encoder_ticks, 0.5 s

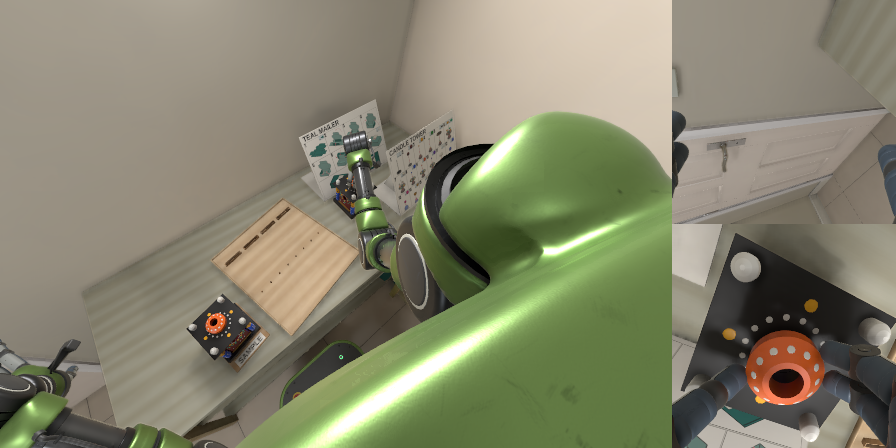R joints 31 24 82 -17 -72 -150, 569 -546 154, 1 5 -100, -50 87 4, 50, tips 0 -34 145, 12 33 147, -12 34 147. L joints 25 0 130 0 -109 0, 524 426 301, 80 37 -47, -43 -20 -88, 126, tips 0 75 145, 12 -74 147, -12 -74 147. Torso joints 689. Base. Head -40 57. Camera 87 -45 901, 42 -34 -84, -64 -77 0
2406,2321,2980,1859,1233,337,50,0,-34,145,12,33,147,-12,34,147,2335,2050,3531,2052,812,2042,126,0,75,145,12,-74,147,-12,-74,147,689,0,0,2048,1598,2700

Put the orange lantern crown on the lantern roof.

2368,2319,3079,1845,1131,342,90,0,-54,145,12,53,147,-12,53,147,2336,2050,3531,2052,812,2042,126,0,75,145,12,-74,147,-12,-74,147,689,0,0,2048,1600,2698
